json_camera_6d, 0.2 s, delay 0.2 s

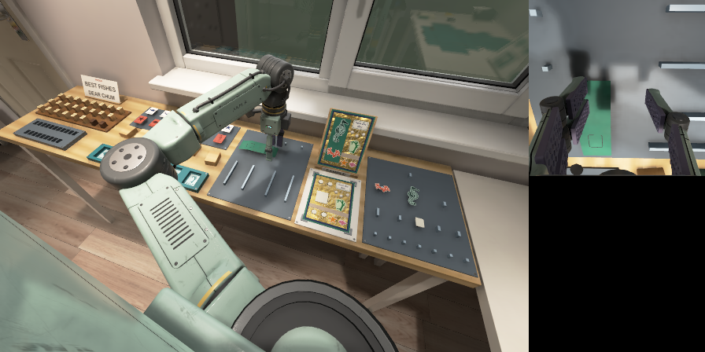R 27 -89 712, 1 63 78, -33 74 -59, 62. Base. Camera 547, 0 -64 -77
{"arm": {"position": [0.027, -0.089, 0.712], "rotation": [0.945, 0.248, -0.214, -0.327, 0.739, -0.589], "gripper": 0.062}, "base": [0.000, 0.000, 0.000]}

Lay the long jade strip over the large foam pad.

{"arm": {"position": [-0.016, -0.119, 0.753], "rotation": [0.945, 0.252, -0.207, -0.327, 0.730, -0.600], "gripper": 0.062}, "base": [0.000, 0.000, 0.000]}
